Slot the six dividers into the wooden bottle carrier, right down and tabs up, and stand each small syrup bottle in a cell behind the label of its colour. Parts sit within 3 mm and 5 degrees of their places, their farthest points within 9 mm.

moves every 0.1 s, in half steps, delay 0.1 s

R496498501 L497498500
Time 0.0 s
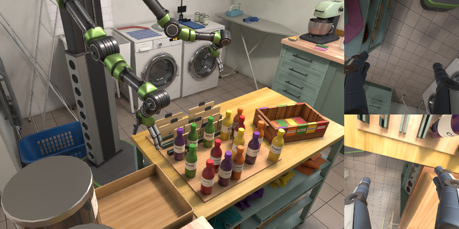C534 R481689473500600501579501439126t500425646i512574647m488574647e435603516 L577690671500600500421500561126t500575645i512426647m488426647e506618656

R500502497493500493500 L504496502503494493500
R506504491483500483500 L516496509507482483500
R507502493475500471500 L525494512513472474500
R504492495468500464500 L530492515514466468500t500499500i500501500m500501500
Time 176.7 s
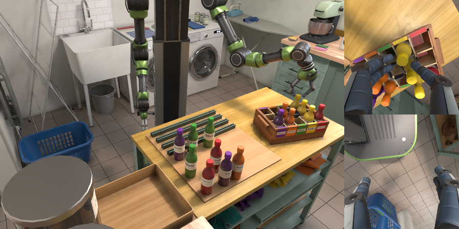C534 R459793633501600491516491402126t500425646i512574647m488574647e455663667 L677672552493600503596507472036t500527646i512475647m488474647e609647613

L369476444498516500500
L364486441500516500500
L362492440500516500500
L362494440500516500500
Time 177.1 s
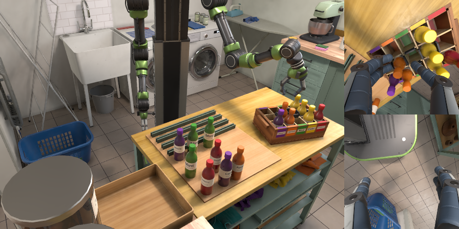C534 R459793633501600491516491402126t500425646i512574647m488574647e455663667 L659667543494600503593507464037t500528646i512474647m488474647e601650610

L362498440500518500500
L362498439498516500500
L362498440498516500500
L362498440498516500500
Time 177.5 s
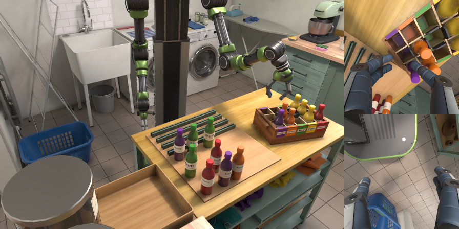C534 R459793633501600491516491402126t500425646i512574647m488574647e455663667 L637667534495600503590506456037t500528646i512474647m488474647e591651607

L362498440500518500500
L362498440500518500500
L362498439500518500500
L362498440498516500500
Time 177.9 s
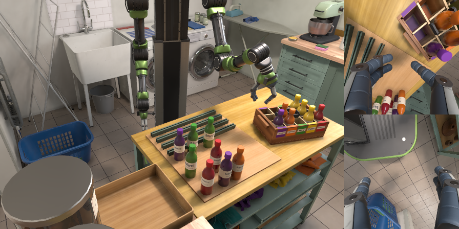C534 R459793633502600491516491402126t500425646i512574647m488574647e455663667 L616667524496600504585506448037t500528646i512474647m488474647e582651604

L362496440498516502500
L362496440498516502500
L364498441498516500500
L362498439498516500500
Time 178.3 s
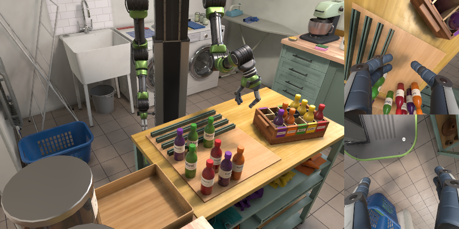C534 R459793633502600491516491402126t500425646i512574647m488574647e455663667 L595667514496600503580505441037t500528646i512474647m488474647e574649599

L362498439498516500500
L362500440498516500500
L367502444498516500500
L380506449498516502500
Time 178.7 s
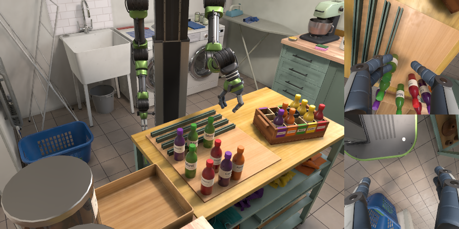C534 R459793633502600491516491402126t500425646i512574647m488574647e455663667 L573667504497600503575504434037t500528646i512474647m488474647e565644593

L403510458498512502500
L436510473500508502500
hold
hold
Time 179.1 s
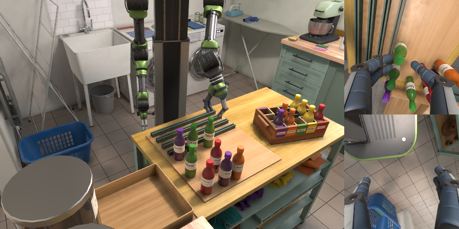C534 R459793633502600491516491402126t500425646i512574647m488574647e455663667 L557668497497600503570504429037t500528646i512474647m488474647e558639589

L498498500
L500498502
hold
hold
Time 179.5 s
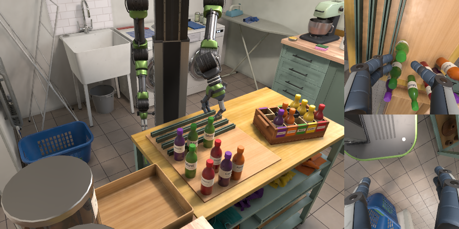C534 R459793633502600491516491402126t500425646i512574647m488574647e455663667 L555668496497600503570505428037t500528646i512474647m488474647e557639588

hold
L503498503
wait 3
L502500502
hold
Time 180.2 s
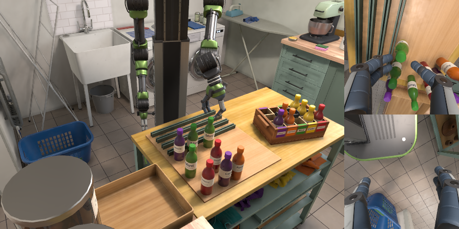C534 R459793633502600491516491402126t500425646i512574647m488574647e455663667 L555668496497600503570505428037t500528646i512474647m488474647e557639588

hold
L501514504
L501530506498502498500t500495500i500504500m500504500
L501546506t500494500i500505500m500505500
L499550504t500494500i500505500m500505500
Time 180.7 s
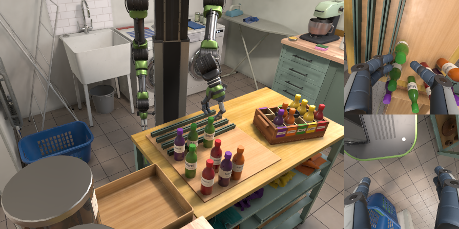C534 R459793633502600491516491402126t500425646i512574647m488574647e455663667 L555671496497600503569504428033t500525646i512476647m488475647e557639589

L499538504t500494500i500505500m500505500
L500522502t500494500i500505500m500505500
Lt500494500i500505500m500505500
Lt500500499i500501500m500505500
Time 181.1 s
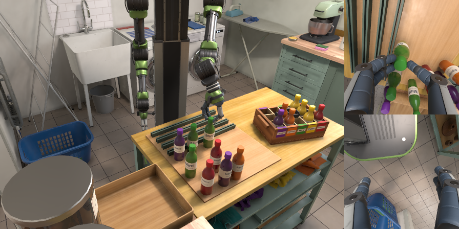C534 R459793633502600491516491402126t500425646i512574647m488574647e455663667 L555677496498600503569503428021t500519646i512481647m488481647e557641591

Lt500491497i500507498m500506498
Lt500482492i500514495m500513495
Lt500475488i500519492m500518492
L502500502
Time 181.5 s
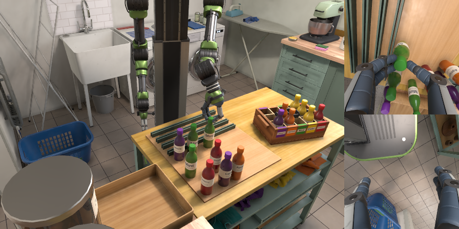C534 R459793633502600491516491402126t500425646i512574647m488574647e455663667 L555677496498600503569503428017t500517645i512482646m488483646e557641591

L501494504m500518493
L501470504
L501440504
L500398500
L500364500
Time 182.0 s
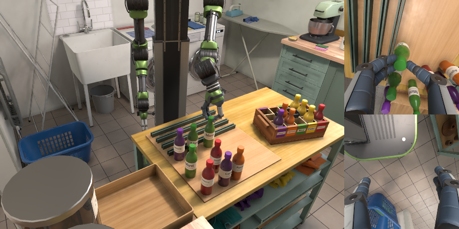C534 R459793633502600491516491402126t500425646i512574647m488574647e455663667 L555675497498600503569504428017t500516645i512483646m488483646e557641591

L503342503
L509336506
L523340509500498500500
L536348512
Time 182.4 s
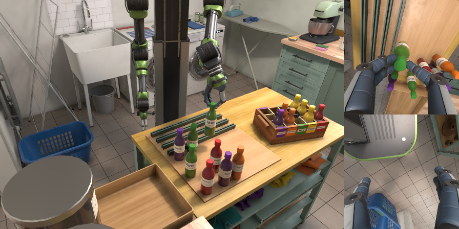C534 R459793633502600491516491402126t500425646i512574647m488574647e455663667 L556654497498600502569503428017t500516645i512482646m488483646e557635585

L560362517500496500500
L583378523502494500500
L606404528502492500500
L624428530502492502500
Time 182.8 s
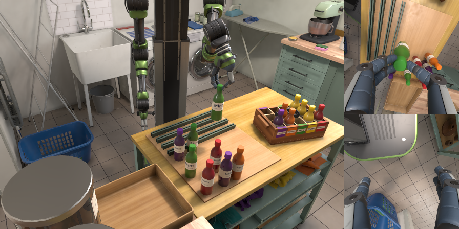C534 R459793633502600491516491402126t500425646i512574647m488574647e455663667 L563633498498600502570503429017t500516645i512482646m488483646e559628579

L636452532500492502500
L644468534500492500500
L646480535500490500500
L648488535502490500500
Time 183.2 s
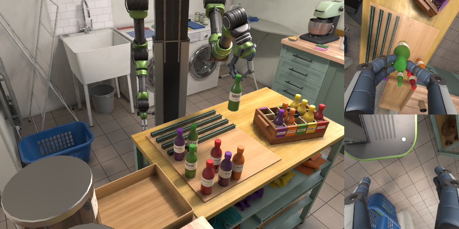C534 R459793633502600491516491402126t500425646i512574647m488574647e455663667 L583624502496600503573504432017t500516645i512482646m488483646e570626577

L648490535502490500500
L648492535500490500500
L646492535500490500500
L646492537500490500500
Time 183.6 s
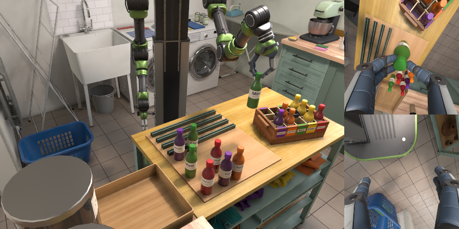C534 R459793633502600491516491402126t500425646i512574647m488574647e455663667 L606624507496600503577505436017t500516645i512482646m488483647e583626579

L646492537500490500500
L646492537500490500500
L646492535500490500500
L646490535500492500500
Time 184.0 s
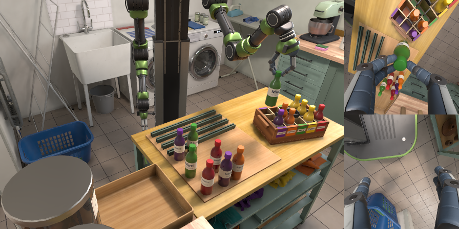C534 R459793633501600491516491402126t500425646i512574647m488574647e455663667 L629624512495600503580506441017t500516645i512482646m488483647e595625581

L646492535500492500500t500478490i500519492m500519492
L644494536500492500500
L640508535500490500500
L628528533500490500500
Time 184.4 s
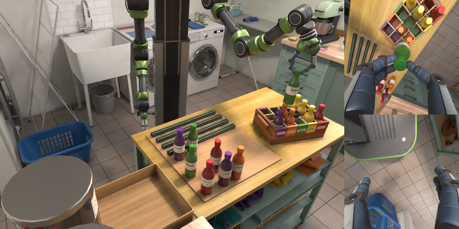C534 R459793633501600491516491402126t500425646i512574647m488574647e455663667 L653624517495600503583506444017t500516645i512483646m488483646e608620584

L599564526
L566594517
L533606509
L511598505
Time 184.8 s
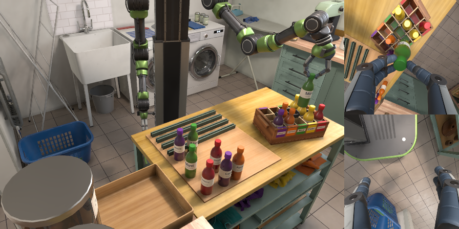C534 R459793633501600491516491402126t500425646i512574647m488574647e455663667 L671633521494600504585507448017t500516645i512483646m488483647e615620589

L499566504
hold
hold
hold
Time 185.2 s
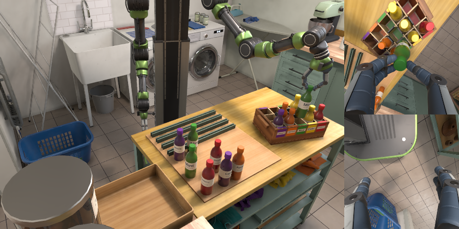C534 R459793633501600491516491402126t500425646i512574647m488574647e455663667 L672647521494600503585507448017t500516645i512483646m488483646e614625592

hold
hold
hold
hold
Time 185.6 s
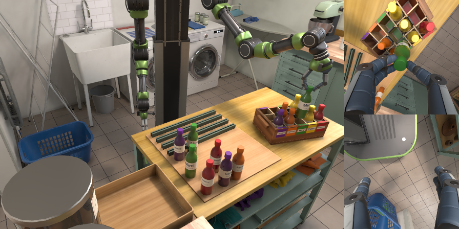C534 R459793633501600491516491402126t500425646i512574647m488574647e455663667 L672647521494600503585507448017t500516645i512483646m488483646e614626592

L493488503
hold
L493488503
hold
